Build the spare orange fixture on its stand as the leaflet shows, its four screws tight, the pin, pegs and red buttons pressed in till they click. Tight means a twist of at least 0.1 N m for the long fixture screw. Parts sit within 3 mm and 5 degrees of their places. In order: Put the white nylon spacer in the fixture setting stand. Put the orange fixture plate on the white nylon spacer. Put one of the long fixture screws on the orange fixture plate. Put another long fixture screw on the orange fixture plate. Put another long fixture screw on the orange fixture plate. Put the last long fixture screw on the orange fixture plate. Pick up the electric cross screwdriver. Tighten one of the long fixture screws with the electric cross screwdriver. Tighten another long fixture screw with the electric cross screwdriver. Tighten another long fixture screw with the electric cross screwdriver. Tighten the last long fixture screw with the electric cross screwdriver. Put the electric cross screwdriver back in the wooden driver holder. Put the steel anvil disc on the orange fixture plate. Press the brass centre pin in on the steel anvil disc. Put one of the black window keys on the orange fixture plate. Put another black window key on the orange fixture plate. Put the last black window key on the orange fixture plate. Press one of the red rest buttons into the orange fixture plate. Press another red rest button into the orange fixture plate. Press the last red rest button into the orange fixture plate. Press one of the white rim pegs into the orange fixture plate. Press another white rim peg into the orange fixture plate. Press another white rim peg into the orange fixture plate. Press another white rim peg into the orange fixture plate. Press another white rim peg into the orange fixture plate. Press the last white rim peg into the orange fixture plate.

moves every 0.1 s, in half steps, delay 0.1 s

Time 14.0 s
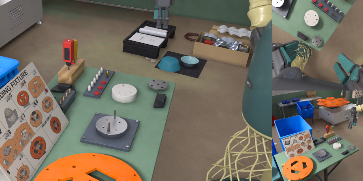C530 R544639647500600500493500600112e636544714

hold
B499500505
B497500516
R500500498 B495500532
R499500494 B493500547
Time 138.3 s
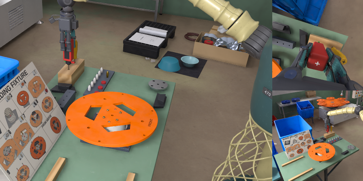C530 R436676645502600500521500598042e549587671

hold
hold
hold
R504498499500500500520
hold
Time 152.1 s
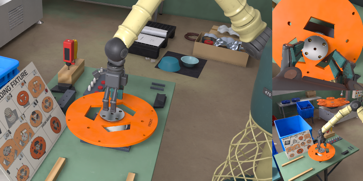C530 R497690551500600500521500598076e564554616

R485506626500500500466e503496589
R485510626e503500589
R485514628502498500500e503504589
R483514629e505508585
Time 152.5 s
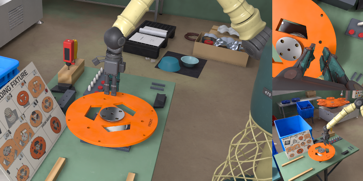C530 R494690578500600499521501598026e565553636

R484516631e507512587
R484514631e511514586
R483514629e512516583
R483516629e512518581
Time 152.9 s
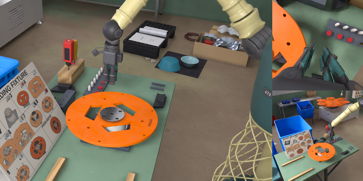C530 R491693606500600500520500598026e566555656

R483516629502498500500e513520579
R483516629e515524577
R484516622e516526572
R487522607
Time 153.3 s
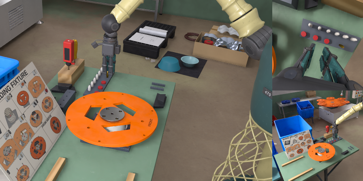C530 R487697632500600500520500598026e569561675

R489524589
R491528563
R493528541
R497524523
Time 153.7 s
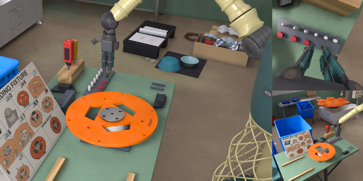C530 R484703655501600500519500598026e571567686

R500518508500500502500e493512508
R500510500
R502506498
hold
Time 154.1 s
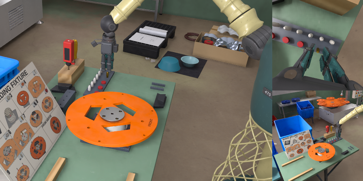C530 R484707659500600500519500598026e569569688

hold
hold
R506510501
R508524500
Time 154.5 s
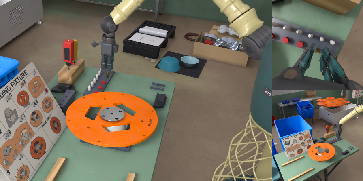C530 R484708659500600500519500598026e569570688

R506530501
R504528499
R502516500
R502504500
